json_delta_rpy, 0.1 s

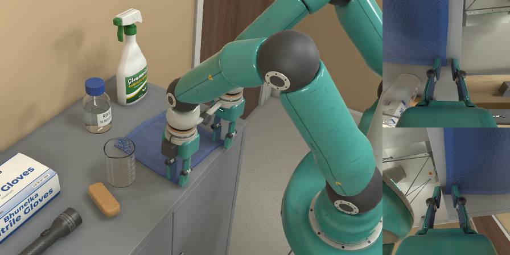R 410 76 20, 3 0 -100, 99 -12 3, 24. L 431 254 21, 4 0 -100, -99 12 -4, 24. Camera 9 939 803, 39 -68 -62, -85 -53 4

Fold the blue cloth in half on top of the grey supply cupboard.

{"right": {"position": {"x": 0.2, "y": 0.1, "z": -2.3}}, "left": {"position": {"x": -0.4, "y": -0.6, "z": -2.4}}}
